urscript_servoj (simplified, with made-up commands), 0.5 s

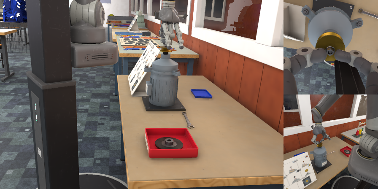R joints -49 14 -53 123 -1 58 81, 478 4 316, 0 0 -100, -33 -94 0, 13, tips 0 -20 158, 30 117 163, 0 17 160, -30 116 164. Torso joints 763. Base. Camera -400 -1036 488, 55 78 -31, 82 -57 4
servoj([-0.8519, 0.2430, -0.9202, 2.1448, -0.0203, 1.0086, 1.4205])
rq_move(233)
set_thumb([0.000, -0.020, 0.158])
set_index([0.030, 0.117, 0.163])
set_middle([0.000, 0.017, 0.160])
set_ring([-0.030, 0.116, 0.164])
set_torso([0.763])
set_base([0.000, 0.000, 0.0000])

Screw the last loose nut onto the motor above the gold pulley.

servoj([-0.6624, 0.2014, -0.7065, 2.1439, -0.0905, 0.9928, 0.4835])
rq_move(234)
set_thumb([0.000, -0.019, 0.158])
set_index([0.030, 0.124, 0.157])
set_middle([0.000, 0.016, 0.160])
set_ring([-0.030, 0.125, 0.156])
set_base([0.000, 0.000, 0.0001])
